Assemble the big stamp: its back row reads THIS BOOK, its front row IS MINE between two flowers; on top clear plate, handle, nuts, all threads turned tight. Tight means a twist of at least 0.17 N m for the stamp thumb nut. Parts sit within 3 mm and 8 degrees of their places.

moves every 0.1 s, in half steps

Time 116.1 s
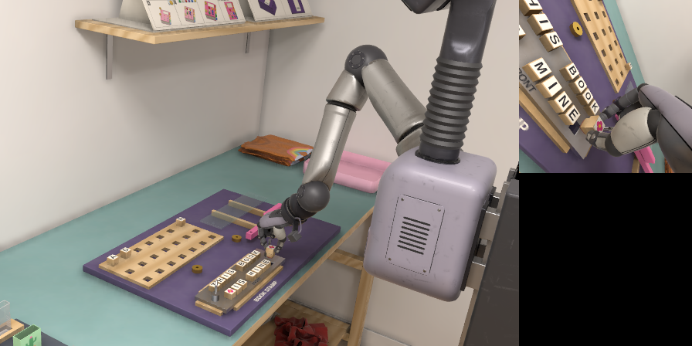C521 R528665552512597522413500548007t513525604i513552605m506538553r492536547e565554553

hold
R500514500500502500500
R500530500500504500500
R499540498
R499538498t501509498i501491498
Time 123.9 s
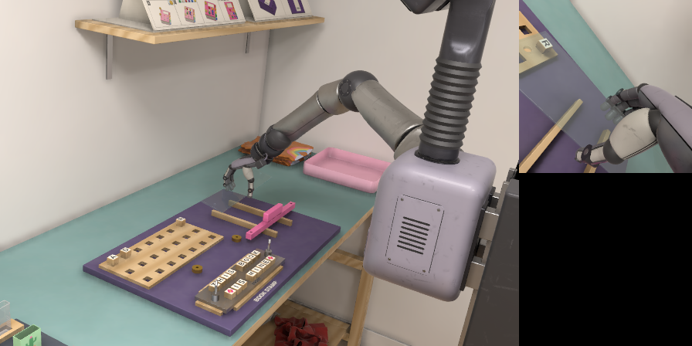C521 R505656613500600500413500549053t512503605i517571605m503566604r490569602e566566560

R514484355
R513492353
R514496350
R514498350e527460488
R514498350
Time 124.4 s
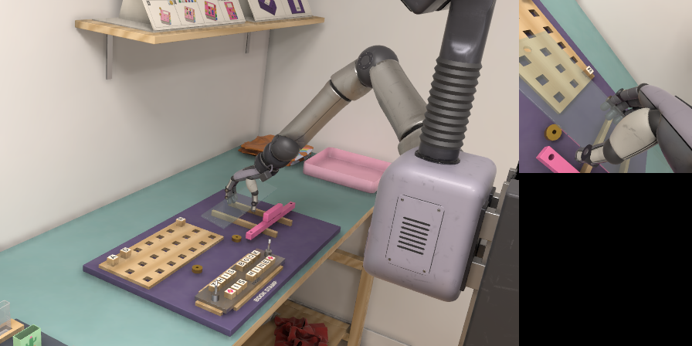C521 R508655588500600500413500549053t512503605i517571605m503566604r490569602e572553556

R512498351
R512498351
R512498351
R512498351
R513500357
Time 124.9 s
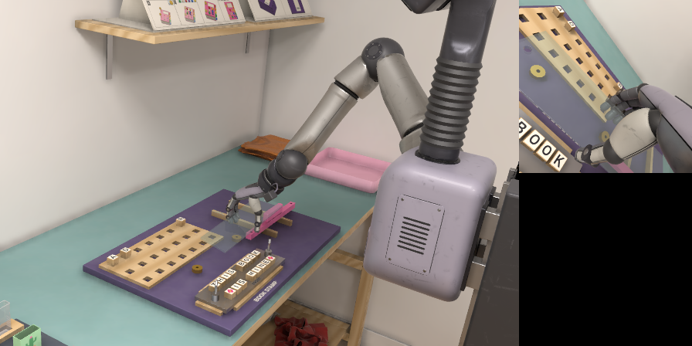C521 R510655559500600500413500549053t512503605i517571605m503566604r490568602e573549554

R512506365
R512516385e460516492
R509524414
R505526445
hold
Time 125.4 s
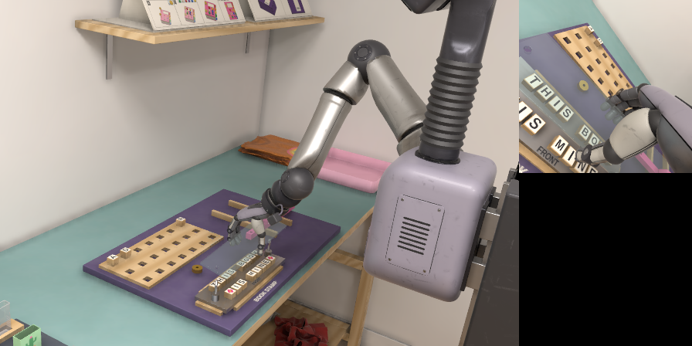C521 R512658536500600500413500549053t512503605i517571605m503566604r490568602e565552552

hold
hold
hold
hold
R501504497495498498500
R501508497490498494500
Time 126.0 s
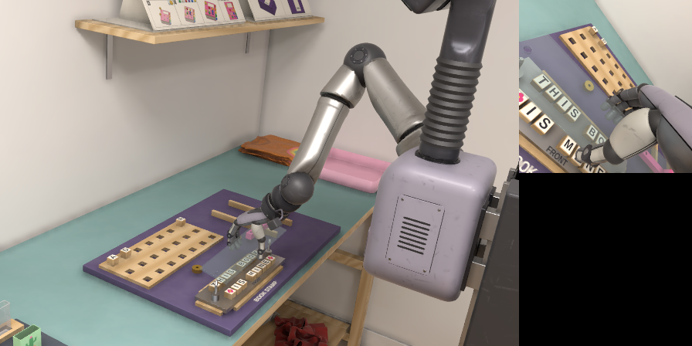C521 R512659535500600499412501548053t512503605i517571605m503566604r490568602e564553552

R500516500485498492500
R500518500481498490500
R500520500481498490500
R500516500484498491500
R501510497
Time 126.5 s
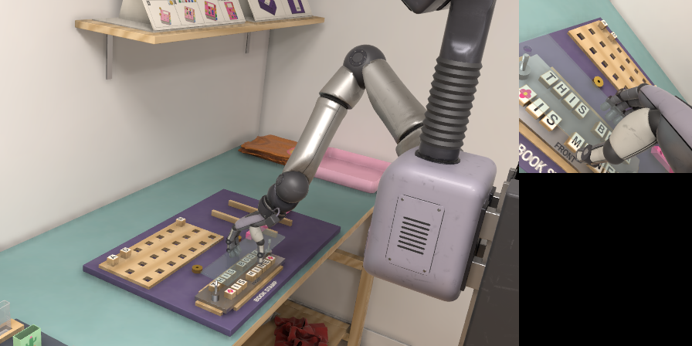C521 R513663535507599488412511546053t512503605i517571605m503566604r490568602e564554553

R501504497494500497500
hold
hold
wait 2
R499500498
R499504498
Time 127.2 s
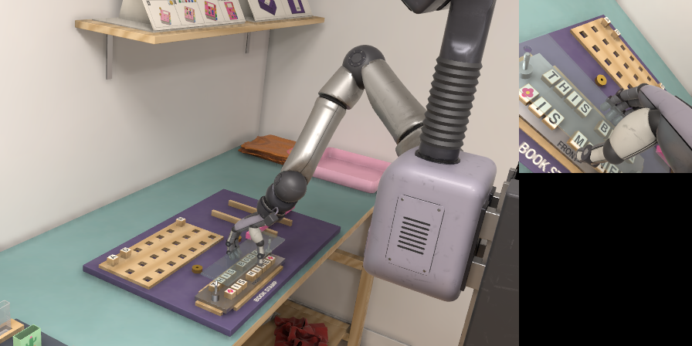C521 R513663535508599485412514546053t512503605i517571605m503566604r490568602e564554553

R499508498
R499510498
hold
R501504497t501536494i500477497r500495500
hold
